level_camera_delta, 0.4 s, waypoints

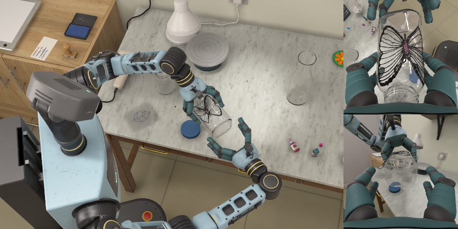R 59 1309 718, -54 1 84, 84 -2 54, 104, tips 19 -59 131, 19 60 131, -19 60 131, -19 -60 131. L 2 1310 810, 45 83 -33, -82 24 -52, 78, tips 19 47 131, 19 -48 131, -19 -45 131, -19 50 131. Camera 1501, -8 85 52, 100 9 0

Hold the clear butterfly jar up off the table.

R477502535502500500487t500507500i500493500m500493500r500507500 L500499500500500500485t500463493i500555485m500551486r500444485
